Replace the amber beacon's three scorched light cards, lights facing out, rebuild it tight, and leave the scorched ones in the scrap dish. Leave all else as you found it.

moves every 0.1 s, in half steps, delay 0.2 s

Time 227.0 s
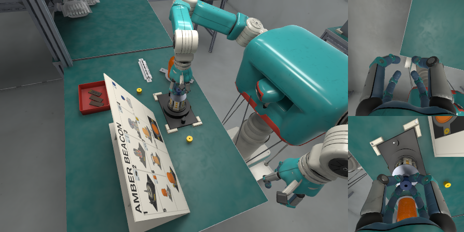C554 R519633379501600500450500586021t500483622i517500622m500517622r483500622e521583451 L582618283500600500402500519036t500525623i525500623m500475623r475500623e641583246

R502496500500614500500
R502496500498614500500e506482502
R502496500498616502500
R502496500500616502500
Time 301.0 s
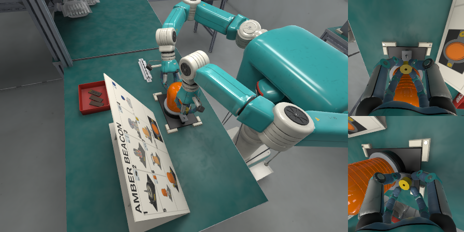C554 R512650399515588456534537586035t500476623i524500623m500525624r475500623e532600490 L526638360501600500459500409019t500516622i517500622m500484623r484500623e578589311

R502496500485418541500 Li494502497m502509496r507502497
R500496502487434532500 Li494502497m502509496r507502497
R500498502493460520500 Li494502498m502509496r507502497
R502498500498484508500 Li494502498m502509496r507502497
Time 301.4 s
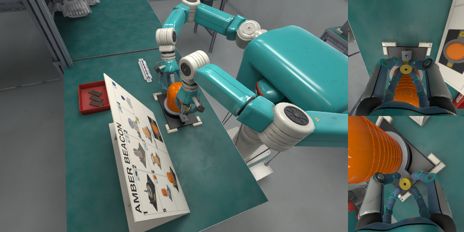C554 R512650399515588455468547582035t500476623i524500623m500525624r475500623e532602490 L527638360501600500459500409019t500516622i517500622m500484623r484500623e578589310

R502498500 Li494502498m502509496r507502497
Li494502497m502509496r507502497
Rt500502500i498500500m500496499r502500500 Li494502497m502509496r507502497
R502496500502504498500t500504500i495500500m500494499r504500500 Li494502497m502509496r507502497
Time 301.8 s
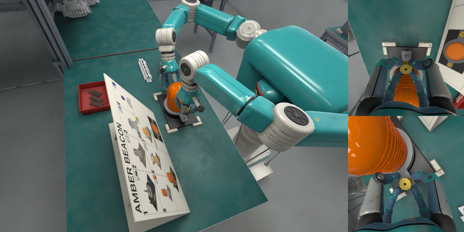C554 R512650399515588456461547579035t500476623i524500623m500525624r475500623e532603490 L526638360501600500459500409019t500516622i517500622m500484623r484500623e578589310

R502496500506510498500r504500500 Li494502497m502509496r507502497
R502496500510518496500t500504500i495500500m500496500r505500500 Li494502498m502509496r507502497
R502496500512524494500t500499500i499500500m500499500r501500500 Li494502498m502509496r507502497
R502498500514536488500t500503499i495500498m500495498r505500498e496484492 Li494502498m502509496r507502497
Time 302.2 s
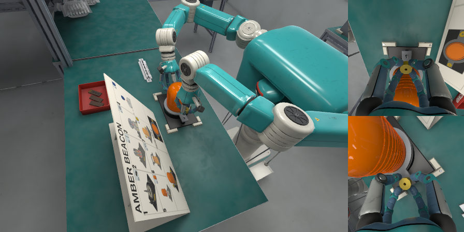C554 R512650399514590458468544584027t500479623i520500623m500519623r479500623e531602489 L527638360501600500459500409019t500516622i517500622m500484623r484500623e578589311

R502498500513550482500 Li494502497m502509496r507502497
R502496500515574471500 Li493502497m502509496r507502497
R502498500515594463500t500503499 Li494502497m502509496r507502497
R502498500515604459500 Li494502497m502509496r507502497
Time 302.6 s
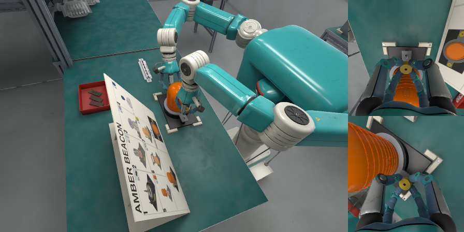C554 R512650399512592463508537593023t500480623i518500622m500517622r482500622e530599487 L527638360501600500459500409019t500516622i517500622m500484623r484500623e578589311

R502496502515606457500 Li494502497m502509496r507502497
R502496502515606457500r503500499 Li494502498m502509496r507502497
R502498500515606457500 Li494502498m502509496r507502497
R502496500515606457500m500499500 Li494502498m502509496r507502497
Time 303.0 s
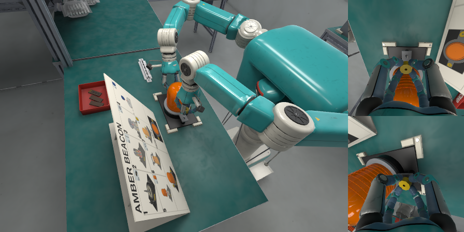C554 R512650399512592463579513560022t500481622i517500622m500516622r481500622e530598487 L526638360501600500459500409019t500516622i517500622m500484623r484500623e578589311

R500496500515608457500r505500498e500484498 Li494502497m502509496r507502497e500500498
R500498500515608457500 Li493502497m502509496r507502497
R500496502515606457500m500498499 Li493502497m502509496r507502497
R502496502515608457500m499497499 Li494502497m502509496r507502497
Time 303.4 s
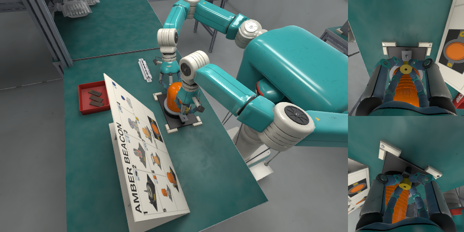C554 R512650399512592463597481486022t500482622i517500622m500517622r481500622e530595487 L527639360501600500459501409019t500516622i517500622m500484623r484500623e578589311

R502498502517608457500m499496498 Li494502497m502509496r507502497
R500498502517606457500m499496498 Li494502497m502509496r507502497
R500498502515606457500i499501500m499495498r504501498 Li494502498m502509496r507502497
R502498502513592464500i498501500m499494497r505501498 Li494502498m502509496r507502497
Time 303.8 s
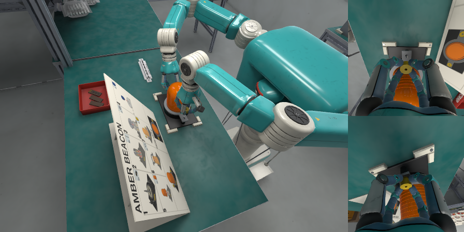C554 R512650399513592464549462421023t500482622i517500622m500518623r482500622e531594486 L527638360501600500459500409019t500516622i517500622m500484623r484500623e578589311

R502498502509572472500i497501499m499493497r504501498e502488500 Li494502498m502509496r507502497
R500498502505544482500t500502500i496501499m499492497r504501499 Li493502497m502509496r507502497
Ri497501499m499492497r504501499 Li493502497m502509496r507502497
Ri497501498m499493497r504501499 Li494502497m502509496r507502497
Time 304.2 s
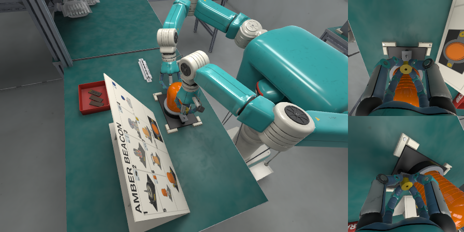C554 R512650399513592463494464407023t500482622i517500622m500518623r483500621e531592486 L527638360500600500459500409019t500516622i517500622m500484623r484500623e578589311

R502498502500500500500t500501499i496502498m499493497r504502499 Li494502497m502509496r507502497
Ri496502498m499493497r504502499 Li494502497m502509496r507502497
Ri496502499m499493497r504502499 Li494502497m502509496r507502497
Ri497502499m499494497r503502499 Li494502498m502509496r507502497
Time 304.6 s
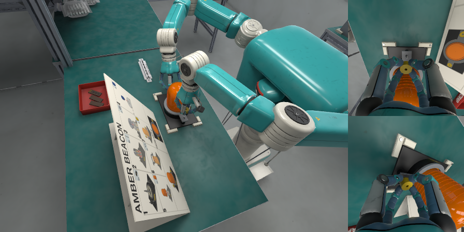C554 R512650399513592463492464407023t500482622i517500622m500518623r483500621e531592486 L527638360501600500459500409019t500516622i517500622m500484623r484500623e578589311

R502498502498496500500i499501500m500497499r501501500 Li494502498m502509496r507502497
R500498502494492500500t500499500i501500500m500501500r499500500 Li494502498m502509496r507502497
R500498502490490502500t500498500i502500500m500502500r498500500 Li493502497m502509496r507502497
R502498502490486504500t500496500i503500500m500503500r497500500 Li493502497m502509496r507502497
R502496502488474508500t500496500i504500499m500503499r496500500 Li493502497m502509496r507502497
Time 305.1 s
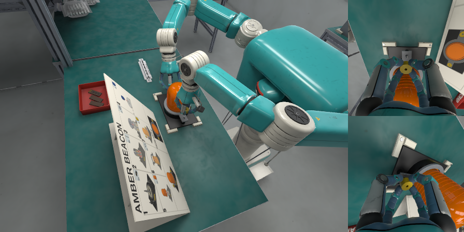C554 R512650399514591461495462408024t500482622i518500623m500519623r482500621e531592487 L527638360501600500459500409019t500516622i517500622m500484623r484500623e578589311

R502496502485460517500i503500500m500503500r498500500 Li494502497m502509496r507502497
R500498502485440529500i504500500m500503500r498500501 Li494502497m502509496r507502497
R502498500485422539500t500498501r498500501 Li494502497m502509496r507502497
R502496498485416541500i503500501r497500501 Li494502497m502509496r507502497
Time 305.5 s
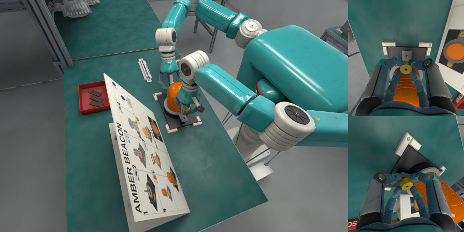C554 R512650399515589456521454414032t500478622i521500622m500523623r479500621e532594489 L526638360501600500459500409019t500516622i517500622m500484623r484500623e578589311

R502496500485422539500m500501500 Li494502498m502509496r507502497
R500498502485424537500r498500501 Li494502498m502509496r507502497
R502496502487426536500t500499500i501500500 Li494502498m502509496r507502497
R502498500487426536500 Li493502497m502509496r507502497
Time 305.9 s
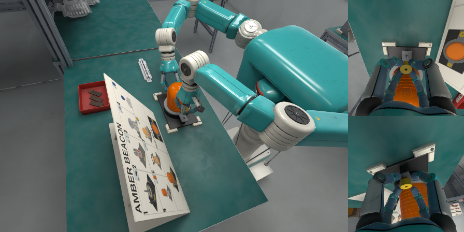C554 R512650399515588456576461448035t500476623i524500623m500524623r477500622e532596489 L526638360501600500459500409019t500516622i517500622m500484623r484500623e578589311

R502496500487428536500e498504500 Li493502497m502509496r507502497
R500498500487432534500 Li493502497m502509496r507502497
R500496500489440532500 Li494502497m502509496r507502497
R502498502493460520500 Li494502497m502509496r507502497
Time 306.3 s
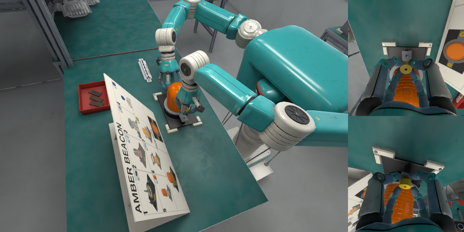C554 R512650399515588456598482499036t500475623i525500623m500524623r476500623e532598489 L526638360501600500459500409019t500516622i517500622m500484623r484500623e578589311

Li494502497m502509496r507502497
Li494502497m502509496r507502497
Li494502498m503509496r507502497
Rt500502500i498500500m500498500r502500500 Li494502498m503509496r507502497
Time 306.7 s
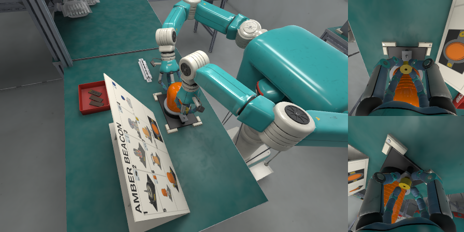C554 R512650399515588456597495523036t500475623i525500623m500524623r476500623e532598490 L526638360501600500459500409019t500516622i517500622m500484623r484500623e578589311

R502496500504504500500t500505500i495500500m500495500r505500500 Li494502498m503509496r507502497
R502496500508510498500 Li493502497m503509496r507502497
R502496498510516496500t500505500i495500500m500495500r505500500 Li493502497m503509496r507502497
R502498500510522494500t500502500i497500499m500497499r503500499 Li493502497m503509496r507502497
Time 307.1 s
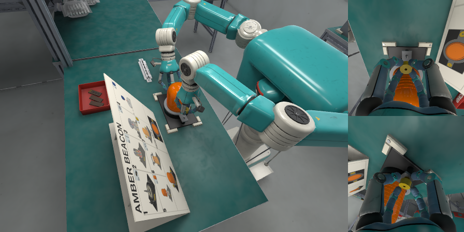C554 R512650399515589457598494521031t500478623i522500623m500522623r478500623e532598489 L527638360501600500459500409019t500516622i517500622m500484623r484500623e578589311

R502498500512536488500t500505498i493500497m500493497r508500497 Li493502497m503509496r507502497
R502498500515552481500i493500497m500493497r508500497 Li493502497m503509496r507502497
R500496500515562475500t500503499i496500499m500496499r506500498 Li493502497m503509496r507502497
R500496502511566474500 Li493502497m503509496r507502497
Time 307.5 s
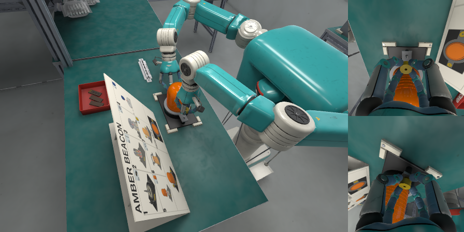C554 R512650399513591462599485498021t500482622i517500622m500517622r481500623e531597487 L527638360501600500459500409019t500516622i517500622m500484623r484500623e578589311

R500496502509566474500e502488498 Li493502497m503509496r507502497
R502498502509562476500m500496498 Li493502497m503509496r507502497
R502498502505542484500i496500498m500494497r506500497 Li493502497m503509496r507502497
Rt500503499i495500498r507500497 Li493502497m503509496r507502497
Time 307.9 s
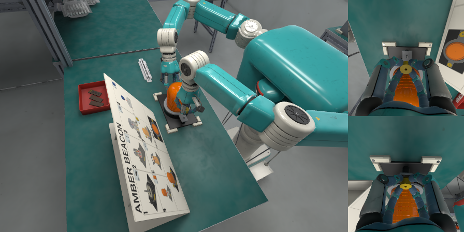C554 R512650399513592463583470453022t500483622i517500622m500518623r482500623e530595486 L527638360501600500459500409019t500516622i517500622m500484623r484500623e578589311

R502498502500504498500m500493497 Li493502497m503509496r507502497
Rr506500498 Li493502497m503509496r507502497
Rm500492496r507500497 Li493502497m503509496r507502497
R502498502502506498500t500508496i488500494m500486492r514500493 Li493502497m503509496r507502497
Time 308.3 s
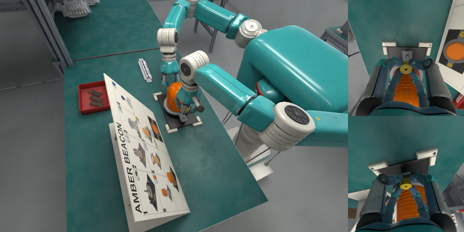C554 R512650399512592463574467442022t500483622i517500622m500518623r482500623e531595487 L527638360501600500459500409019t500516622i517500622m500484623r484500623e578589311

R502498502502514494500t500513493i481500489m500478487r521500488 Li493502497m503509496r507502497
R500496502504528488500t500513493r522500488 Li493502497m503509496r507502497
R500496502505544482500 Li493502497m503509496r507502497
R502496502509568474500 Li493502497m503509496r507502497
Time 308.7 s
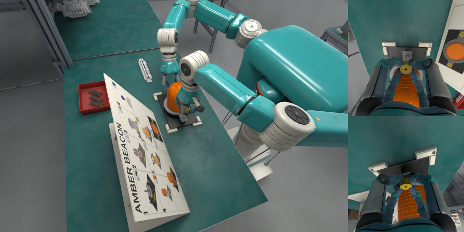C554 R512650399513592463569465437020t500484622i515500621m500517622r483500622e531595486 L526638360501600500459500409019t500516622i517500622m500484623r484500623e578589311

R502496502513590464500m500478487r520501490 Li493502497m503509496r507502497
R502496502513590464500 Li493502497m503509496r507502497
R502496502509574470500 Li493502497m503509496r507502497
R502496502505546482500t500512494i482501489r518501491 Li493502497m503509496r507502497
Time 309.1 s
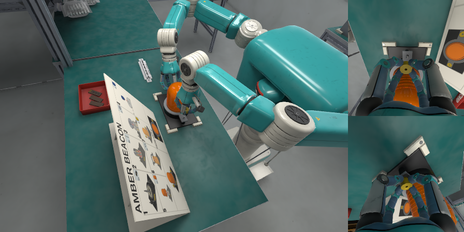C554 R512650399513592464520462410020t500484621i515500622m500517622r484500621e530593486 L526638360501600500459500409019t500516622i517500622m500484623r484500623e578589311

Li493502497m503509496r507502497
R502498502500506496500i481501489r518501492 Li493502497m503509496r507502497
Ri481501489r517501492 Li493502497m503509496r507502497
Rt500510495i483501490m500481489r515501493 Li493502497m503509496r507502497
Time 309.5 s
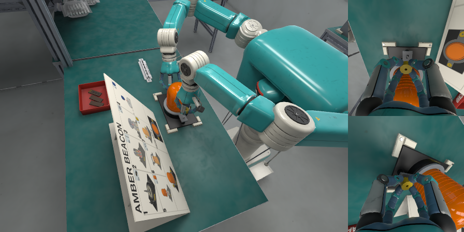C554 R512650399512592464492465407020t500484622i516500622m500517622r484500621e531593486 L526638360501600500459500409019t500516622i517500622m500484623r484500623e578589311

R502496502t500504498i493500496m500491496r507500497 L500506500i493502497m503509496r507502497
Rt500499500i501500500m500501500r500500501 L498518498i493502497m503509496r507502497
Rt500498500i502500500m500502500r498500500 L498522498i493502497m503509496r507502497
R502494502t500497500i503500500m500503500r497500500 L500518498i493502497m503509496r507502497
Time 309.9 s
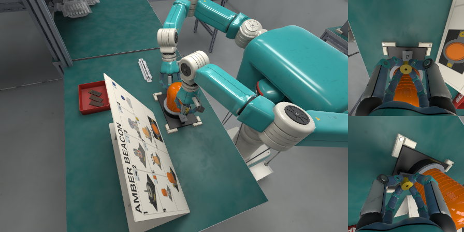C554 R512650399512592464491465407022t500483622i517500622m500518623r484500621e531593486 L526640360501600500459500409019t500516622i517500622m500484623r484500623e578590310

R500480508t500496500i503500500m500503500r497500500 L500512500i493502497m503509496r507502497
R497458518500498500500t500489501i512500501m500511500r489500501 Li493502497m503509496r507502497
R497426530502488506500t500485501i517500501m500516500r484500501 Li493502497m503509496r507502497
R499400540502476512500t500487501m500513500r485500501 Li493502497m503509496r506502497
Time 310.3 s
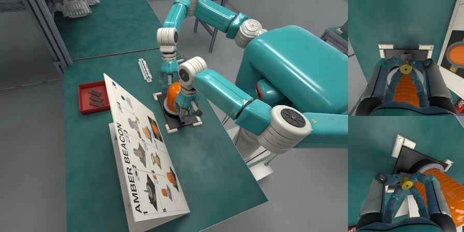C554 R512647400513592464491465407030t500479622i520500622m500522623r480500622e532591488 L526644360501600500459501409019t500516622i517500622m500484623r484500623e578592310

R504384548505464516500e527454519 Li493502497m503509496r506502497
R508378554507454520500t500496500 Li493502497m503509496r507502497
R510382550509452520500 L502496500i493502497m503509496r507502497
R510392546509456518500i501500500 Li493502497m503509496r507502497
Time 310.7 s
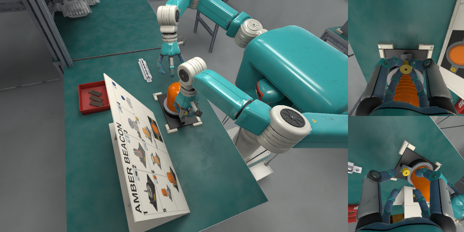C554 R512626409511594468513467406058t500465623i535500623m500536623r465500623e537582492 L526644360501600500459500409019t500516622i517500622m500484623r484500623e578592310

R507414538506464514500 Li493502497m503509496r507502497
R505440528506474508500 Li493502497m503509496r507502497
R502466514504486504500 Li493502497m503509496r507502497
Li493502497m503509496r507502497
